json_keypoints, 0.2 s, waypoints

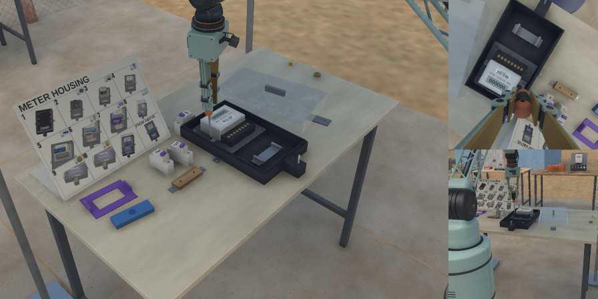R 936 79 183, 0 0 -100, -38 92 0, 30. Camera 82 963 966, 52 -58 -62, -74 -67 0
{"arm": {"points": [935.6, 79.6, 303.2, 945.5, 55.8, 183.3, 926.3, 102.4, 183.1]}}

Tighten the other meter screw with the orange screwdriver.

{"arm": {"points": [936.4, 78.7, 300.2, 936.6, 57.5, 180.2, 935.7, 99.7, 180.2]}}
